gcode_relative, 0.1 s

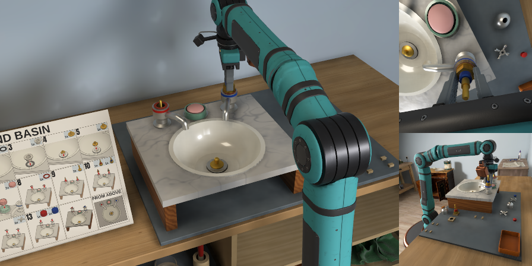R 692 33 214, 0 0 -100, 98 -19 0, 30. Camera -496 402 924, 79 -18 -58, -25 -97 -3

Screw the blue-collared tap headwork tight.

G91 G1 X0.0 Y0.0 Z0.0 A-0.1 B0.0 C-0.3 S43.5
